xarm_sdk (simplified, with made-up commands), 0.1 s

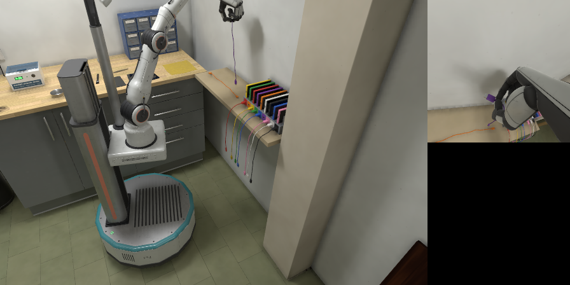R 626 319 1290, 9 13 -99, 96 -26 6, 0, tips 24 56 155, 27 75 157, 9 62 99, -14 58 88, -31 57 80. Base. Camera 241 -1273 1728, 13 78 -61, 98 -18 -1
arm.set_servo_cartesian([625.9, 319.2, 1290.0, 176.6, -8.4, 75.3])
arm.set_gripper_position(0)
arm.move_thumb(24.4, 56.3, 155.0)
arm.move_index(26.8, 75.0, 157.5)
arm.move_middle(9.2, 61.7, 99.4)
arm.move_ring(-13.7, 58.2, 87.9)
arm.move_little(-30.5, 56.7, 79.8)
base.move(0.0, 0.0, 0.0)

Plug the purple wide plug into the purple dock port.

arm.set_servo_cartesian([626.6, 317.4, 1291.2, 176.7, -8.2, 75.1])
arm.set_gripper_position(4)
arm.move_thumb(25.0, 60.7, 153.3)
arm.move_index(27.6, 70.1, 154.9)
arm.move_middle(9.1, 61.7, 98.9)
arm.move_ring(-13.8, 58.3, 87.8)
arm.move_little(-30.4, 56.8, 79.6)
base.move(-0.1, 0.0, 0.0)
